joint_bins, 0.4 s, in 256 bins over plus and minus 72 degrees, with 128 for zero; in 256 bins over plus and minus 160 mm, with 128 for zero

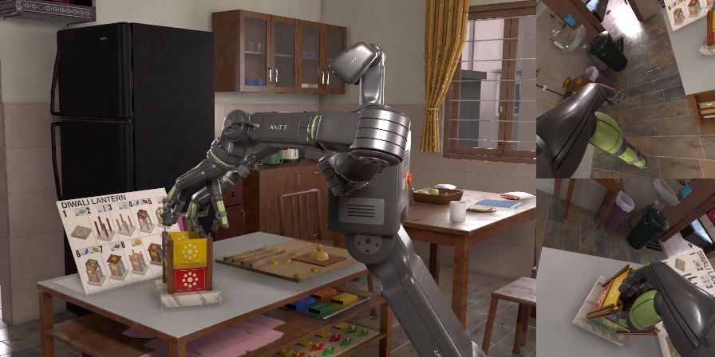R joints 100 32 -105 110 64 -53 56, 481 -20 217, 1 0 -100, 82 57 1, 30, tips 15 24 125, 24 69 126, 6 70 126, -10 40 66, -21 39 60. L joints 57 119 -46 135 96 -55 26, 313 400 325, 1 0 -100, -100 0 -1, 96, tips 15 12 123, 21 -106 124, 4 -106 125, -13 -107 122, -28 -104 102. Torso joints 449. Base. Camera -218 1554 574, 31 -94 -12, -95 -31 1

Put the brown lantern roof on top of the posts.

125 128 127 128 124 129 130 81 128 128 128 128 128 128 128 128 128 128 128 128 128 128 128 128 128 128 128 128 128 128 255 128 128 128 128 128 128 128 128 128 128 128 128 128 128 128 128 128 128 128
